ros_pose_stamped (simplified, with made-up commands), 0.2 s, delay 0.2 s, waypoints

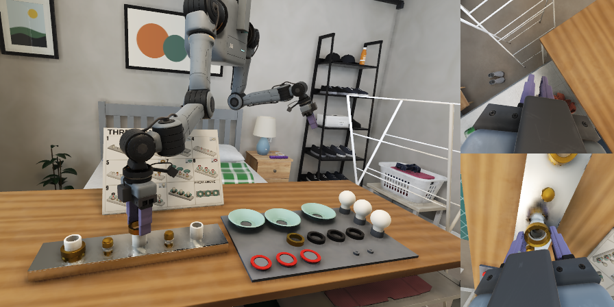R 133 -673 85, 0 0 -100, -93 36 0, 51. L 438 301 271, 48 13 -87, -4 -98 -17, 14. Base. Camera 558 -1138 446, -37 90 -26, 92 40 8
right_pose: {position: {x: 0.1328, y: -0.6730, z: 0.0851}, orientation: {x: -0.566, y: 0.824, z: 0.000, w: 0.001}}
right_gripper: {position: 0.0510}
left_pose: {position: {x: 0.4376, y: 0.3012, z: 0.2709}, orientation: {x: -0.966, y: 0.042, z: -0.243, w: 0.076}}
left_gripper: {position: 0.0140}
base: {forward: 0.0000, left: 0.0000, turn_left: 0.000}

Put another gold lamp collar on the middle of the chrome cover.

right_pose: {position: {x: 0.1328, y: -0.6730, z: 0.0751}, orientation: {x: -0.566, y: 0.824, z: 0.001, w: -0.001}}
right_gripper: {position: 0.0452}
left_pose: {position: {x: 0.4380, y: 0.3012, z: 0.2704}, orientation: {x: -0.965, y: 0.041, z: -0.248, w: 0.076}}
base: {forward: 0.0000, left: 0.0001, turn_left: 0.000}
